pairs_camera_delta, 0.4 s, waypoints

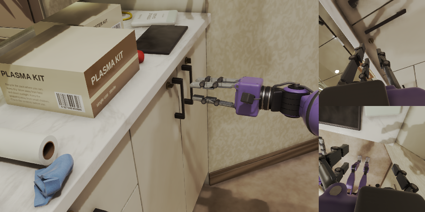R 169 -410 1145, 9 84 53, 37 -52 77, 128. L 115 -43 981, -93 -13 36, -1 95 32, 31. Camera 1322, -9 -84 -53

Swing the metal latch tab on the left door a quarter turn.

R: position x=+0 y=+0 z=+0 | L: position x=+37 y=+6 z=-14 rotation rx=+0.2 ry=+0.1 rz=-0.1 grip=+69
